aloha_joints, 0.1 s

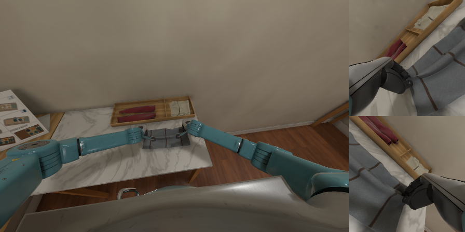R joints 30 24 -62 83 7 -59 60, 462 -128 870, -4 0 -100, 100 1 -4, 0, tips 13 47 122, 21 54 124, 4 56 126. L joints 52 27 -96 83 16 -55 86, 461 128 868, -5 0 -100, -100 0 5, 0, tips 17 -45 122, 21 -56 126, 5 -50 122. Torso joints 485. Base. Camera 97 -9 1534, 60 -8 -79, -13 -99 0
[0.912, 0.478, -1.679, 1.448, 0.288, -0.968, 1.503, 0.00, 0.017, -0.045, 0.122, 0.021, -0.056, 0.126, 0.005, -0.050, 0.122, 0.529, 0.417, -1.077, 1.455, 0.120, -1.036, 1.055, 0.00, 0.013, 0.047, 0.122, 0.021, 0.054, 0.124, 0.004, 0.056, 0.126, 0.485, 0.000, 0.000, 0.000]

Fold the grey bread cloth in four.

[0.903, 0.467, -1.677, 1.418, 0.272, -0.947, 1.507, 0.00, 0.020, -0.070, 0.108, 0.019, -0.033, 0.114, 0.005, -0.045, 0.119, 0.528, 0.407, -1.078, 1.426, 0.106, -1.012, 1.058, 0.00, 0.019, 0.071, 0.108, 0.020, 0.036, 0.115, 0.005, 0.045, 0.119, 0.485, 0.000, 0.000, 0.000]
